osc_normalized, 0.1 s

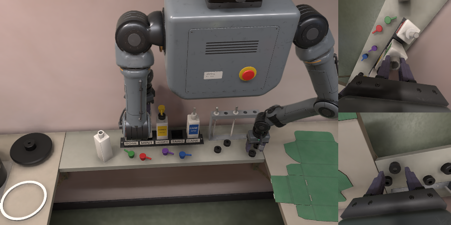R 222 -290 48, 9 0 -100, 1 100 0, 55. L 347 230 226, 0 0 -100, 92 38 1, 27. Base. Camera -805 222 1336, 71 -6 -70, -8 -100 1

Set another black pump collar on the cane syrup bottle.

[0.004, 0.001, -0.048, 0.000, 0.000, 0.000, -0.17, -0.003, -0.001, -0.040, 0.000, 0.000, 0.000, 1.00, 0.000, 0.000, 0.000]
